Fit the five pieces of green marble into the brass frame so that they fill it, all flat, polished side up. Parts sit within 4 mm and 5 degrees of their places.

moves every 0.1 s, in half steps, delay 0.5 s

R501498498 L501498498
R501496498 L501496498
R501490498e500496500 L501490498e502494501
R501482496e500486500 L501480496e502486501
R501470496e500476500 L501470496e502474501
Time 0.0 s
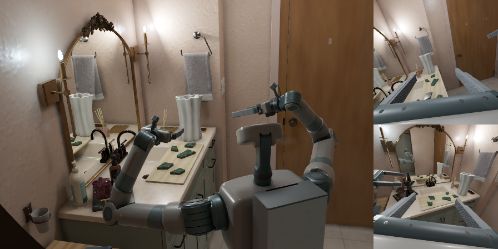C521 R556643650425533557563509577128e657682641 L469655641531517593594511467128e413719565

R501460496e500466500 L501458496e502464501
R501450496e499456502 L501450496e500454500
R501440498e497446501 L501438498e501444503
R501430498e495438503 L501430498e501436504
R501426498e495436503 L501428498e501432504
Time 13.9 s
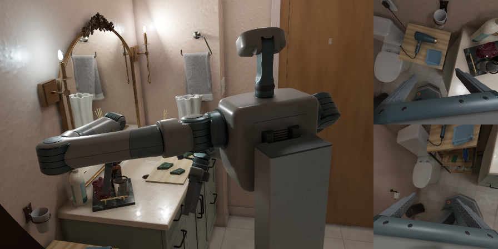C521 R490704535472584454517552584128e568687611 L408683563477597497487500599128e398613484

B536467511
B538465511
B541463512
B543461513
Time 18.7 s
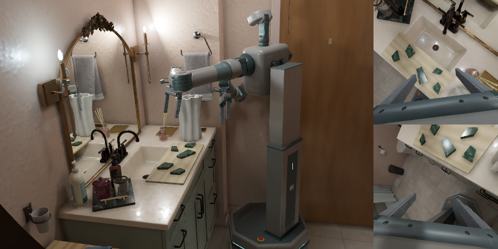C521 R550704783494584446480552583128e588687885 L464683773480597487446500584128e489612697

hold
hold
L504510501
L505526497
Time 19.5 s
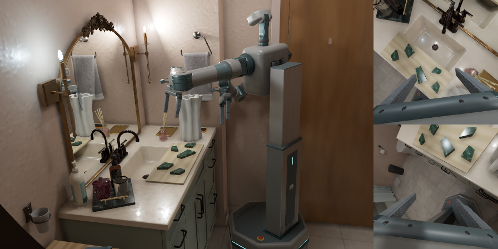C521 R550704784494584446479552583128e588687887 L464683775480597487446500584128e489612700

L512642496
L513646494499498502496
L513636494
L512620496
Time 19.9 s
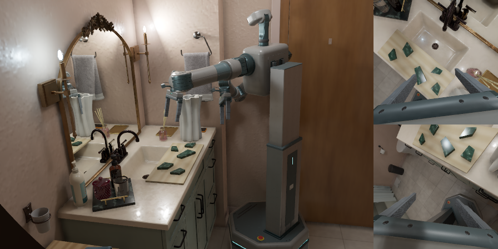C521 R550704784494584446479552583128e588687887 L464692774480597487445500584125e488613700

L509594497
L507572498
L505546497
L504528499
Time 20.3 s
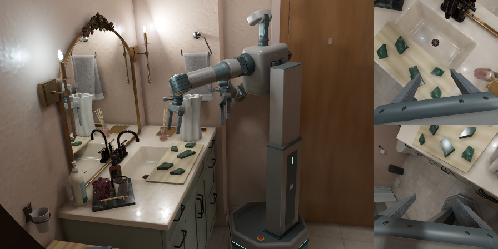C521 R550704784494584446479552583128e588687887 L466717773480597486445501583096e485618705

L504514501
hold
hold
hold
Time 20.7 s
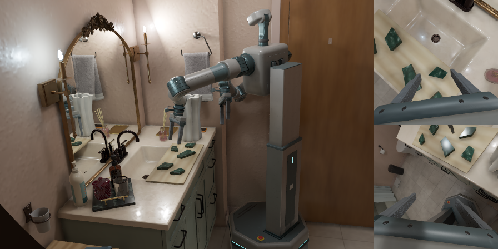C521 R550704784494584446479552583128e588687887 L466731773480597486445501583096e482623709

hold
hold
hold
hold
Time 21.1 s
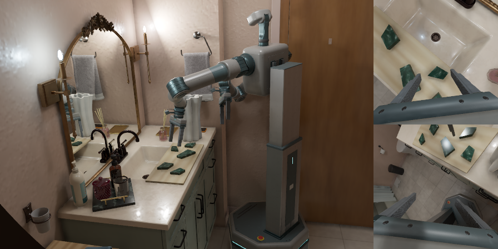C521 R550704784494584446479552583128e588687887 L467733773480597486445500583096e482623710

L504508506
L503520511502500501500
L504526512
L504526508
L503526503e491508516
L502526501500500500500
L502524501
L504520501
hold
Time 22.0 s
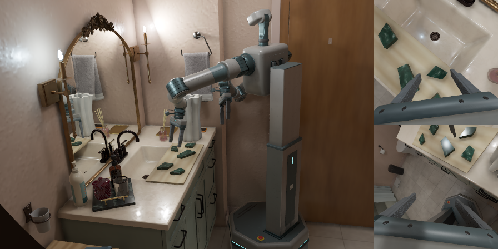C521 R550704784494584446479552583128e588687887 L467736775480597487445500583096e481625712

L502506501
hold
hold
hold
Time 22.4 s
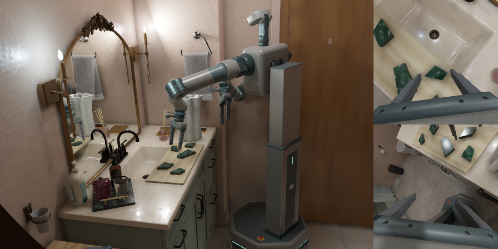C521 R550704784494584446479552583128e588687887 L467740775480597487445500583096e479627714

L504498499500500500460
L504498499500500500460
L504498499500500500460
L503498499500500500490
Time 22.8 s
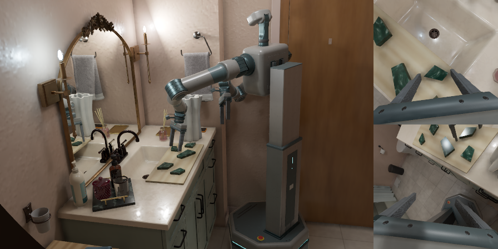C521 R550704784494584446479552583128e588687887 L467741775480597487445500583096e479627714

L503496499500500500490
L502490501500500500490
L502482501
L502472501
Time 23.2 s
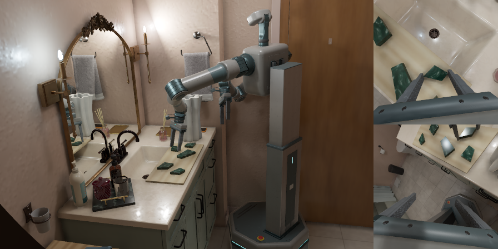C521 R550704784494584446479552583128e588687887 L467742775480597487445500583079e479627714

L504466499
L504466499
L504474499
hold
L502492501
hold
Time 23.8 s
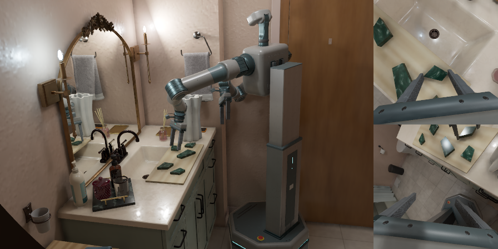C521 R550704784494584446479552583128e588687887 L467740775480597487445500583079e480626713

hold
L500482500500502500500
L496468501500508500500
L484450503500516500500
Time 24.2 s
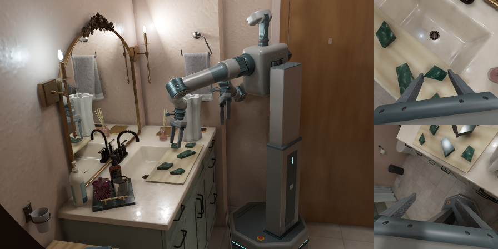C521 R550704784494584446479552583128e588687887 L467736775480597487445500583079e480625712

L473438506499526502500
L461430510499538502500
L449424513499546502500
L441424519500550500500
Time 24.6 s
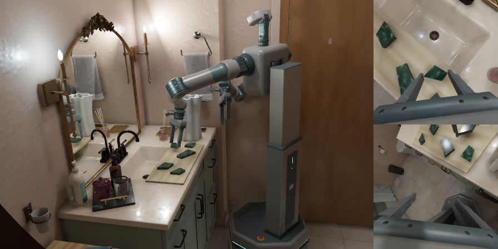C521 R550704784494584446479552583128e588687887 L466734775480597487446500584079e481624711

L436426523500552500500
L434428529500554500500
L430428534501554503500
L430428540501554503500
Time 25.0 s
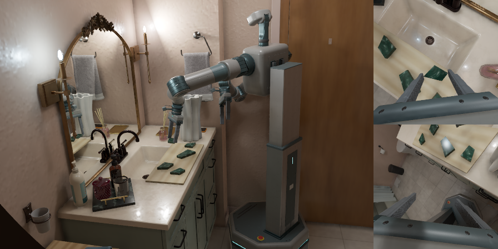C521 R550704784494584446479552583128e588687887 L461724776478597491461500592079e483620707

L428428548501554503500
L427428556500554500500
L426428564500554500500
L430430574500552500500
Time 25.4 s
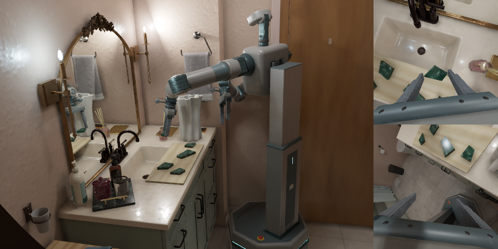C521 R550704784494584446479552583128e588687887 L450713780477597497489500599079e485617705

L435432584499552502500e460496557
L443436591501552503500
L450440595501554503500
L462448597501554503500
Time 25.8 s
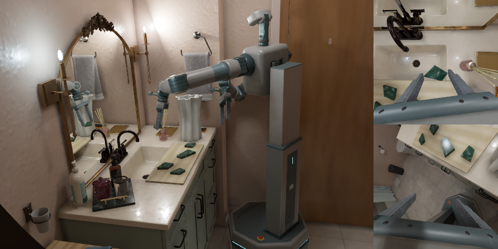C521 R550704784494584446479552583128e588687887 L440704787477597504514500599079e484617706

L470454598499554502500
L482462595499554502500
L490466594499554502500
L500474589502554501500
